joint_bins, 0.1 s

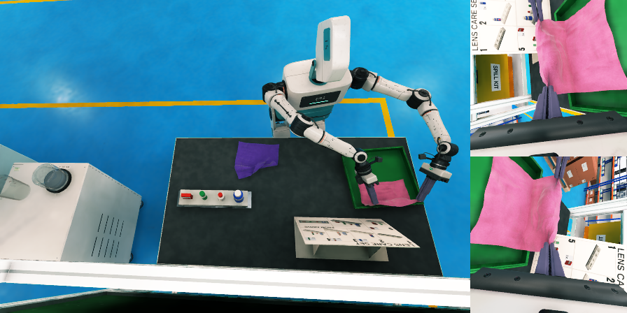R joints 110 -12 -122 59 -103 40 -4, 689 149 118, 74 28 -62, 65 -6 75, 2. L joints 88 56 -83 63 -67 49 -107, 711 365 118, 67 -41 -62, -66 7 -75, 2. Torso joints 236. Base. Camera 898 -476 1375, -41 -1 -91, 15 99 -8

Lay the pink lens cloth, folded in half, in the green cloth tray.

127 129 131 128 134 130 123 5 130 128 126 128 127 133 131 3 128 128 128 128
